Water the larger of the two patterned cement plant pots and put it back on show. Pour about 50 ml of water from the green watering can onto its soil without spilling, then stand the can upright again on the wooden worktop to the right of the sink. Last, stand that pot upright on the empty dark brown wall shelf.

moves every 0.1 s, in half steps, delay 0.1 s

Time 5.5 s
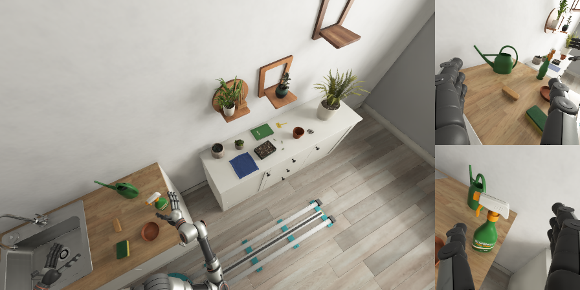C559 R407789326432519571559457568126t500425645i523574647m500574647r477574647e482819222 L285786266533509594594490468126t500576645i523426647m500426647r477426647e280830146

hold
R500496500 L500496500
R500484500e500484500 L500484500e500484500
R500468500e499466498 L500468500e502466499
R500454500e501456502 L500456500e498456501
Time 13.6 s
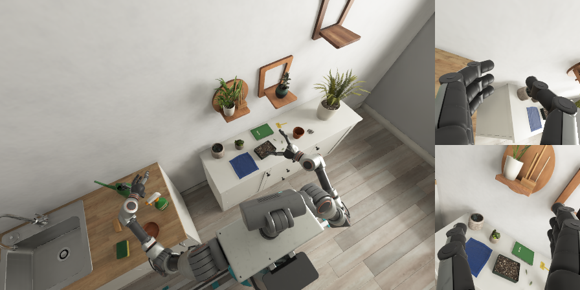C559 R573764411432519571559457568126t500425645i523574647m500574647r477574647e648794307 L366783368500536593574438524047t500537645i523472647m500472647r477472647e418792254

L409530462484478477500t500498500i500500499m500500499r500500499e466470496
L410530455483478475500t500498500i500501500m500501500r500501500e466466496
L409532453481478476500t500491498i500503499m500503499r500503499e465464499
L412532455482478478500t500498500i500499500m500499500r500499500e464462503
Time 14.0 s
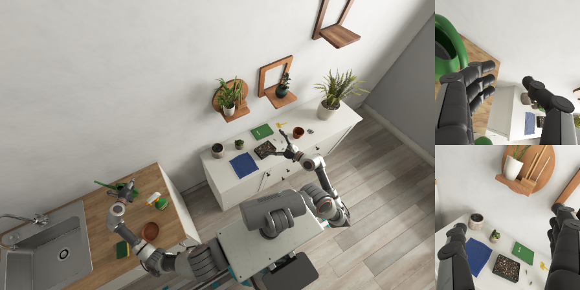C559 R573764411432519571559457568126t500425645i523574647m500574647r477574647e648794307 L346790359494548587556429543041t500532645i523473646m500473646r477473646e410785254

L424526462485480481500t500498500e469464506
L443518472488484485500
L469510483494492491500
hold
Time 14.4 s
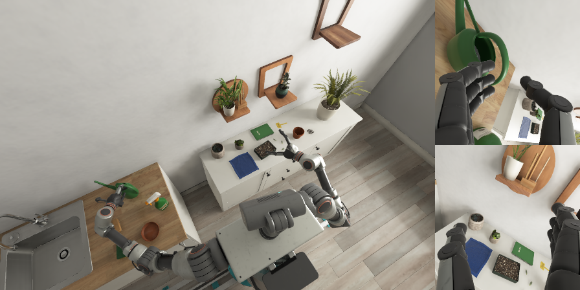C559 R573764411432519571559457568126t500425645i523574647m500574647r477574647e648794307 L331795351490558581540428556038t500529645i523473646m500473646r477473646e403778255

hold
hold
L500506508t500497500i500502500m500502500r500502500
L499512519i500501500m500501500r500501500
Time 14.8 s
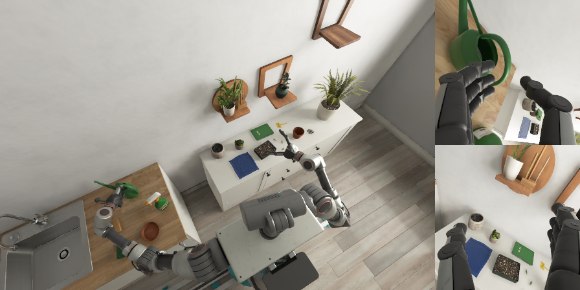C559 R573764411432519571559457568126t500425645i523574647m500574647r477574647e648794307 L331796351490558581539428557038t500529645i523473646m500473646r477473646e402777256

L497518528t500491498i500504500m500504500r500504500
L496520532498500501500t500498500
L496520532t500493498i500503499m500503499r500503499
L495520530t500502501i500501501m500501501r500501501
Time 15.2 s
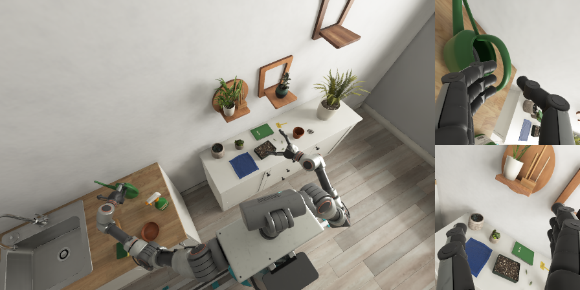C559 R573764411432519571559457568126t500425645i523574647m500574647r477574647e648794307 L330800357490559580540428557030t500524644i523476646m500476646r477476646e402776261

L496518526
L497514521i500500501m500500501r500500501
L499508513
hold
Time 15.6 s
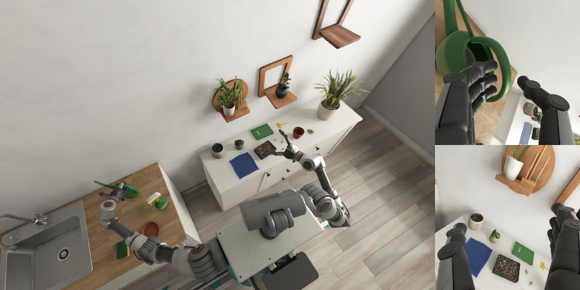C559 R573764411432519571559457568126t500425645i523574647m500574647r477574647e648794307 L329803363490559580540428557031t500525645i523476647m500476647r477476647e402775267

hold
L499500498t500497500i500504500m500504500r500504500
Lt500495500i500506500m500506500r500506500
hold
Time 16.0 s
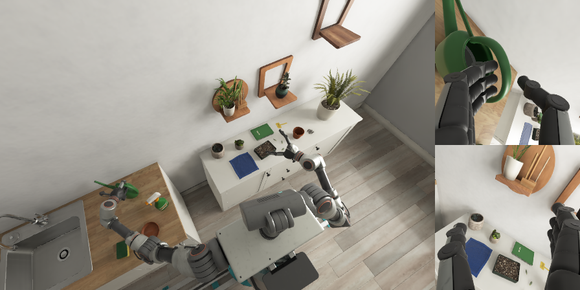C559 R573764411432519571559457568126t500425645i523574647m500574647r477574647e648794307 L329803363490559580540428557028t500524645i523478647m500478647r477478647e402775267

Lt500495500i500506500m500506500r500506500
Lt500495500i500506500m500506500r500506500
Lt500495500i500501500m500506500r500506500
Lt500495500m500506499r500501499
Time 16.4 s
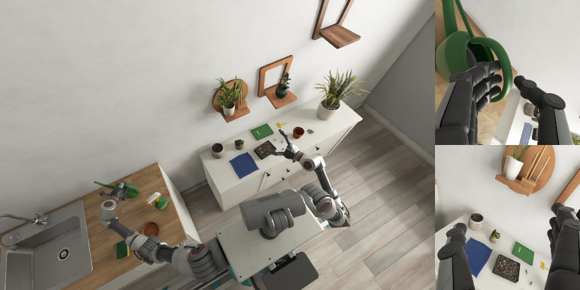C559 R573764411432519571559457568126t500425645i523574647m500574647r477574647e648794307 L329804363490559580540428557016t500519645i523483648m500485647r477484647e402775267

Lt500495500i500499499m500506500r500500499
L500498500t500501500m500506500
Lt500499500i500502499m500501500r500502499
Lt500491497i500507498m500504498r500507498
